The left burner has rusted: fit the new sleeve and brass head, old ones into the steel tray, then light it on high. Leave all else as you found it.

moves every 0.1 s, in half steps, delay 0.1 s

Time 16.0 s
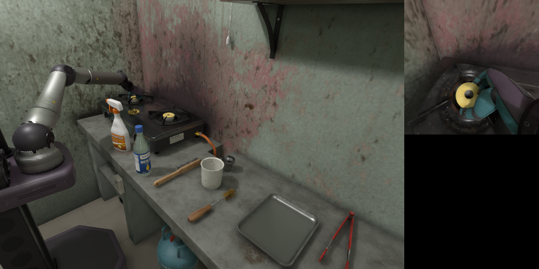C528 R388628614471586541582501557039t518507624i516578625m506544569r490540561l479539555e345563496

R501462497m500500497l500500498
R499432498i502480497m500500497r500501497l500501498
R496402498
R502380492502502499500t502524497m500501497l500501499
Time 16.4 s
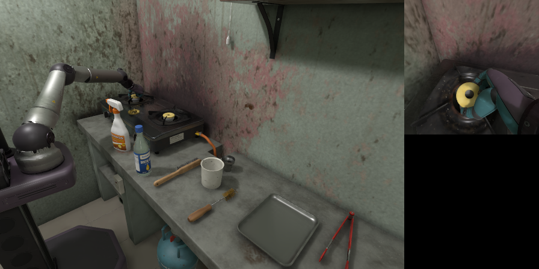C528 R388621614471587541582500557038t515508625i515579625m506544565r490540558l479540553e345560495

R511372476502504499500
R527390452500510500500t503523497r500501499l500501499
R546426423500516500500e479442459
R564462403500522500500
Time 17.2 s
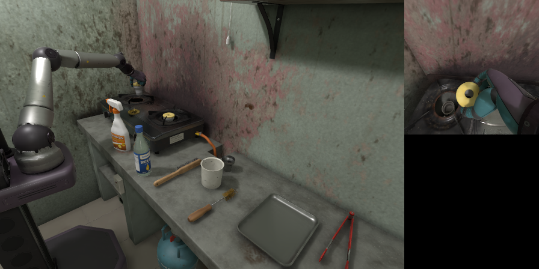C528 R403599592480586547591499541038t516509625i515580626m506545563r490542556l478542551e340540480

R575498386501526502500
R575498386500526500500
R574496385500526500500e491472468
R572496386500526500500
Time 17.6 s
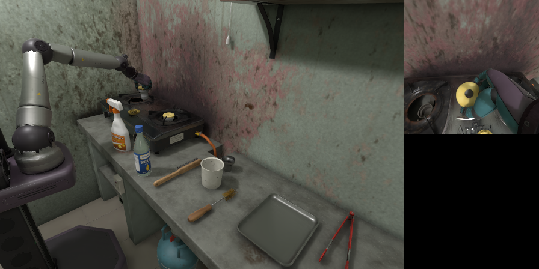C528 R416599573487586550596499527038t516509625i515580626m506545563r490542556l478542551e339534473

R575496386500526500500
R575498386500526500500
R575498386502528499500
R573496388502528499500
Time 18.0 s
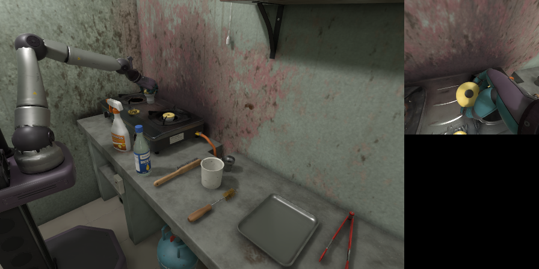C528 R429599554495586552599499511038t516509625i515580626m506545563r490542556l478542551e339529468

R573496388500526500500
R576496388500526500500
R575498386500526500500
R575498386502526499500
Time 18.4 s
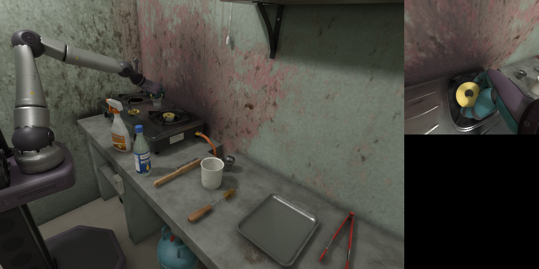C528 R442598535503585552600499496038t516509625i515580626m506545563r490542556l478542551e342526464

R573498388502526499500
R573496388502526499500e524494497
R573498388500528500500e524498501
R576496388500528500500t503522497i501480496r500501500e530498502
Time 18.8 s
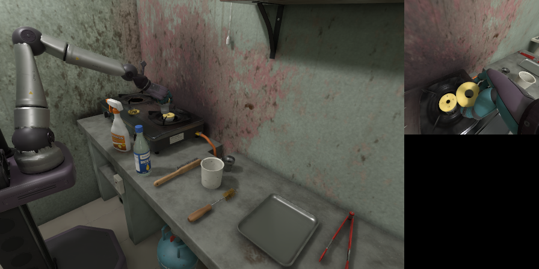C528 R455598516511585552598499480038t516509625i515580626m506545563r490542556l478542551e346525462

R574498389501526502500e535498499
R575496386503526501500
R573496388502526499500
R573496388502526499500
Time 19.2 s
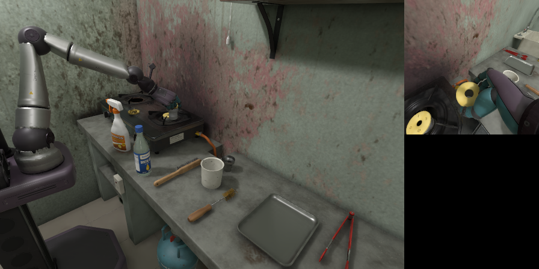C528 R468598497519584550594500465038t518509624i514580625m506545563r490543556l478542551e352524461

R574498389500526500500t500522497
R576498388500526500500
R576498388500526500500
R574496389502526499500
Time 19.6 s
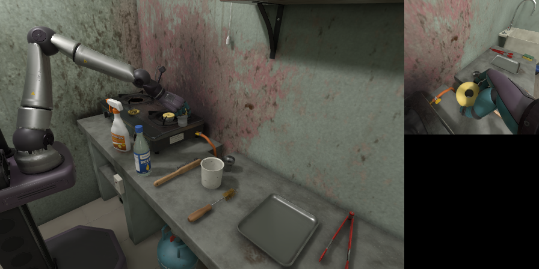C528 R482598479526584547587500451038t518509624i514580625m506545563r490543556l478542551e362525462

R573496388502528499500t499522497
R560496408502522499500
R536498442500514500500
hold
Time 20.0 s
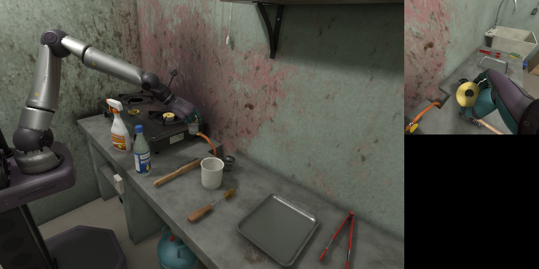C528 R494598461533584543580500439038t517510624i514580625m506545563r490543556l478542551e371526462

hold
hold
hold
hold
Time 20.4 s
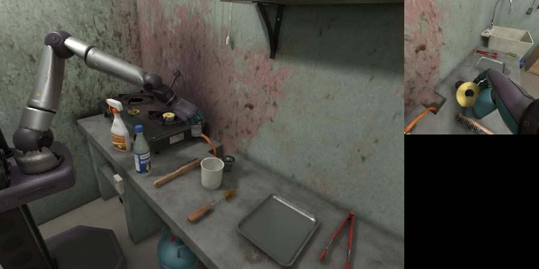C528 R495598460534584543579500438038t517510624i514580625m506545563r490543556l478542551e371527462

hold
R499500498
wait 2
R499498498
Rt499521497i503479497
hold
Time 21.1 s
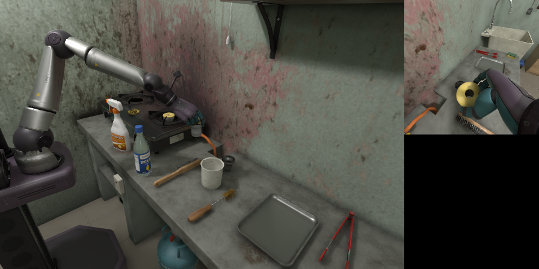C528 R495598460534584543579500438038t517510624i514580625m506545563r490543556l478542551e371527462

B500499500
B500495500
B500487500
B501477500
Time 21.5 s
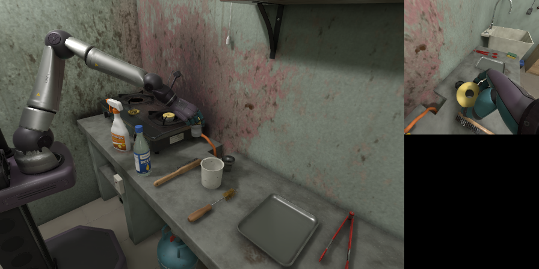C528 R495598459534584543579500438038t515509624i514580625m506545563r490543556l478542551e373527460

Rt502522498 B501467500
B502458500
B502450500
B502444500
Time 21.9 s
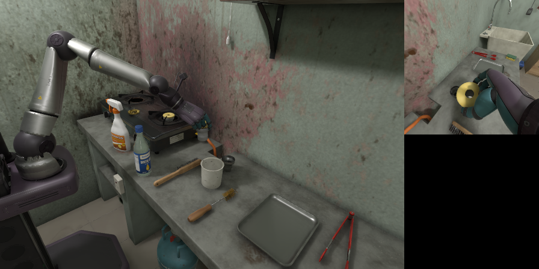C528 R505598448534584543579500438038t515509624i514580625m506545563r490543556l478542551e383527448

B502438500
B502434500
B503431500
B503429500
